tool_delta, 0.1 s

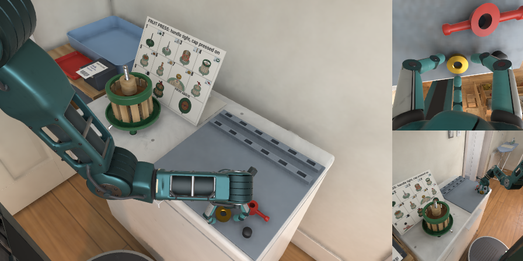R 86 761 430, 0 100 0, 11 0 -99, 60, tips 0 -38 153, 33 19 152, -33 19 153. Base. Camera 789, 1 71 71, 100 -1 0

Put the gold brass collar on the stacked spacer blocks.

R500500506500500500499t500500500i500500500m500500500 B500500500
